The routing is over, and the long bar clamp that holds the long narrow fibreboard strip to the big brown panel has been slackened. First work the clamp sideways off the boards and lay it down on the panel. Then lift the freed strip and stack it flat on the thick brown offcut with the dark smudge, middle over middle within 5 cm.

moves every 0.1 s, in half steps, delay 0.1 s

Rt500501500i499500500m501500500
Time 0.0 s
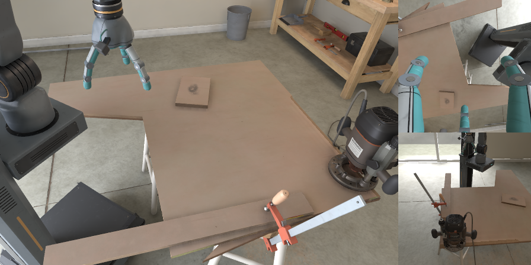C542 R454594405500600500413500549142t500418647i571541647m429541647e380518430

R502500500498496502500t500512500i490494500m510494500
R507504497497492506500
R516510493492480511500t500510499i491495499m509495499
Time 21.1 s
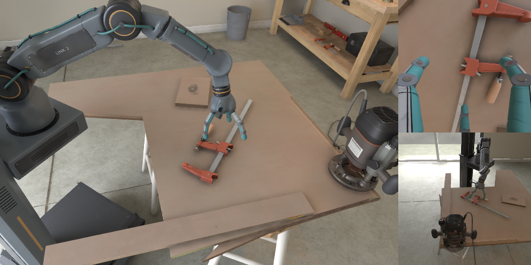C542 R527671433514598484433521571142t500421647i568539647m432539646e451570442

R438488330508532510500t500501500
R436490330506534509500
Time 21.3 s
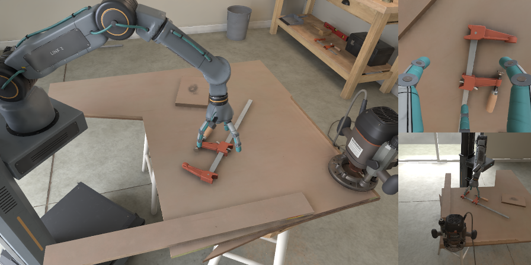C542 R523670422511598485438518576141t500421647i568539647m432539646e449566433

R434494331507534507500
R432496331507534505500
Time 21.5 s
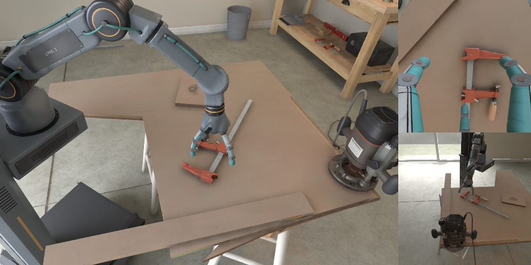C542 R517669409507599486445515582141t500422647i568539647m432539646e447564425

R429498332508532503500
R427502332508532503500
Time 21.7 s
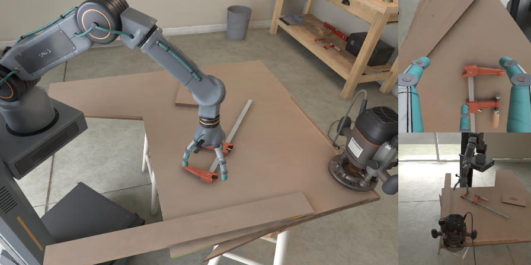C542 R511669395505599488453513587141t500422647i568539647m432539646e445563417

R428510338506532503500
R429522345506532501500
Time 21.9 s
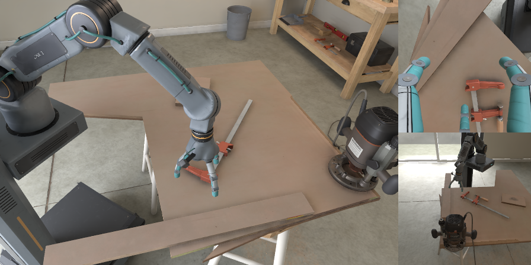C542 R504670379503600491463510592141t500422647i568539647m432539646e442562409

R438532364504528501500
R449542391504522501500
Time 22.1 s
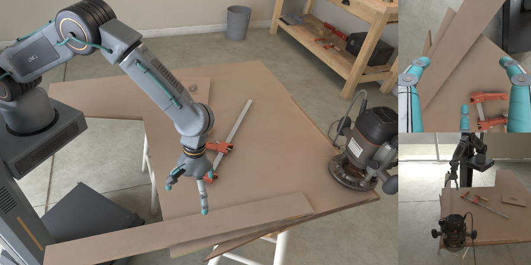C542 R499673368502600492470508595141t500422647i568539647m432539646e440563401

R463544424502516500500
R477540457
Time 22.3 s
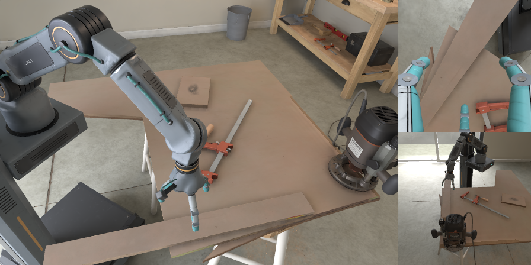C542 R496676363502600493473507596141t500422647i568539647m432539646e439566396

R488528479
hold
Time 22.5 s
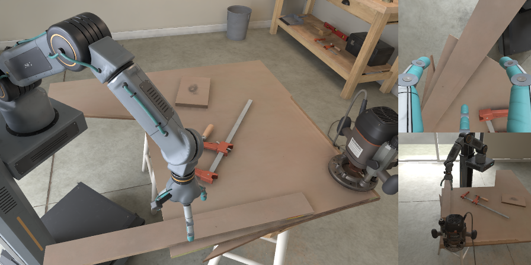C542 R495679360502600493475507597141t500422647i568539647m432539646e439568394

hold
hold
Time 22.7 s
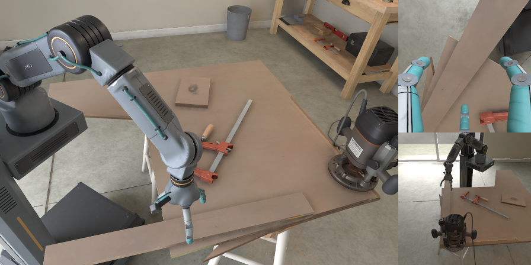C542 R495680360502600493475508597141t500422647i568539647m432539646e440568394

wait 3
R501498506
hold
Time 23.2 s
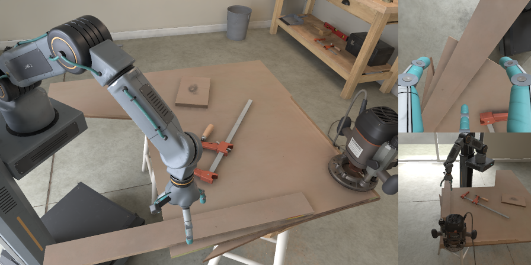C542 R495680360502600493475508597141t500422647i568539647m432539646e440568394

hold
hold
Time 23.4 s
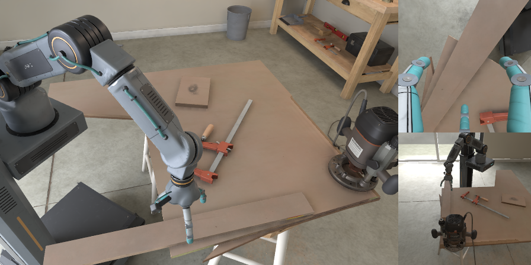C542 R495680360502600493475508597141t500422647i568539647m432539646e440568394

hold
R498506502
R498518502
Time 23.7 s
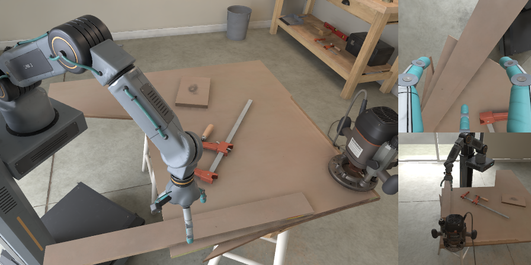C542 R495680360502600492475508597141t500422647i568539647m432539646e440568394

R498536502
R498548502
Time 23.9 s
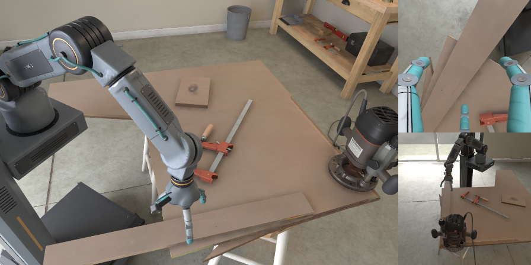C542 R495683360502600493475508597141t500422647i568539647m432539646e440570394

R498552502
R500548502
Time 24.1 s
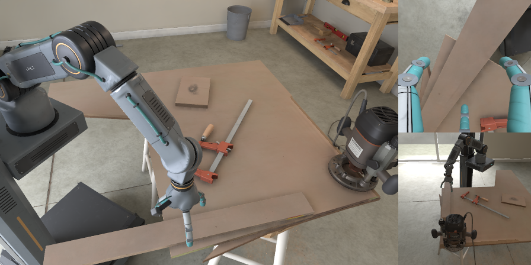C542 R495687360502600493475508597141t500422647i568539647m432539646e442572393

R500538502
R500524502
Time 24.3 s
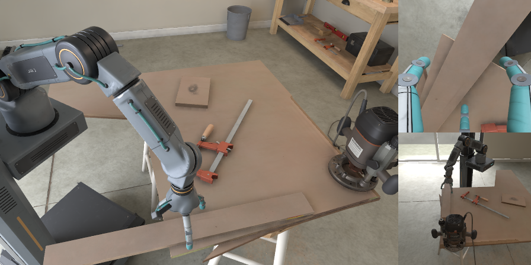C542 R495691360502600493475508597141t500422647i568539647m432539646e443575393

R500512502
hold
